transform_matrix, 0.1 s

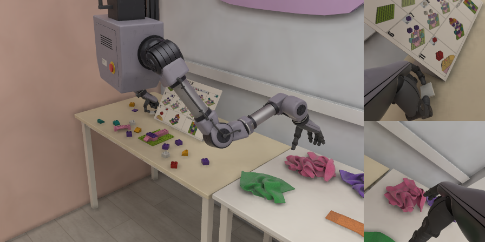R 593 -425 195, 0 0 -100, 100 0 0, 96, tips 15 -12 123, 26 105 124, 5 106 125, -16 106 122, -40 102 103. L 397 610 2, 0 0 -100, -95 31 0, 15, tips 15 -25 109, 23 -65 110, 5 -45 63, -12 -42 56, -27 -39 51. Base. Camera -551 -1328 910, 47 78 -41, 86 -51 1
right matrix: 0.000 1.000 0.000 0.593 1.000 0.000 -0.001 -0.425 -0.001 0.000 -1.000 0.195; gripper: 0.096; thumb: 0.015 -0.012 0.123; index: 0.026 0.105 0.124; middle: 0.005 0.106 0.125; ring: -0.016 0.106 0.122; little: -0.040 0.102 0.103
left matrix: -0.312 -0.950 0.004 0.397 -0.950 0.312 0.003 0.610 -0.004 -0.003 -1.000 0.002; gripper: 0.015; thumb: 0.015 -0.025 0.109; index: 0.023 -0.065 0.110; middle: 0.005 -0.045 0.063; ring: -0.012 -0.042 0.056; little: -0.027 -0.039 0.051
base: 0.000 0.000 0.000

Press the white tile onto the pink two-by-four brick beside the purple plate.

right matrix: 0.000 1.000 0.000 0.592 1.000 0.000 -0.001 -0.425 -0.001 0.000 -1.000 0.195
left matrix: -0.312 -0.950 0.004 0.377 -0.950 0.312 0.003 0.615 -0.004 -0.003 -1.000 0.012; gripper: 0.000; thumb: 0.016 -0.031 0.107; index: 0.023 -0.060 0.108; little: -0.027 -0.040 0.051
